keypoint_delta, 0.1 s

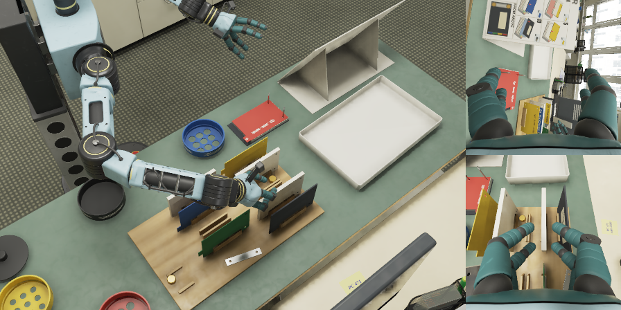R 84 1133 689, 56 71 43, 61 0 -79, 25, tips 19 -21 131, 19 21 131, -19 21 131, -19 -21 131. L 59 1049 1188, 85 46 -27, 37 -88 -31, 112, tips 18 70 129, 19 -71 128, -19 -71 129, -19 70 128. Base. Camera 1297, 0 81 58, 100 0 0

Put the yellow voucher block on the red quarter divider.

R502536502504500497498500504t500500500i500500500m500500500r500500500 L500500500t500500499m500501500 B500500500
